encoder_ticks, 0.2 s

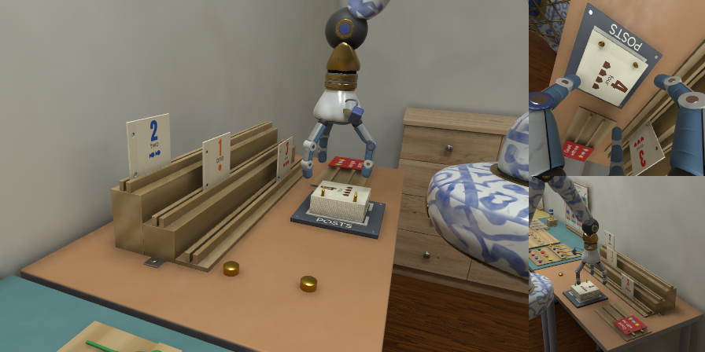R joints 14 20 13 129 -9 32 6, 406 -15 93, 0 0 -100, 100 0 0, 116, tips 0 -65 147, 57 33 147, -57 33 147. Torso joints 498. Base. Camera 277 701 301, 34 -89 -31, -93 -37 5
2211,2281,2200,3513,1944,2410,2117,116,0,-65,147,57,33,147,-57,33,147,498,0,0,2048

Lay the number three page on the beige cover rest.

2251,2305,2198,3401,1954,2499,2056,96,0,-57,146,47,27,147,-47,28,147,498,0,0,2048
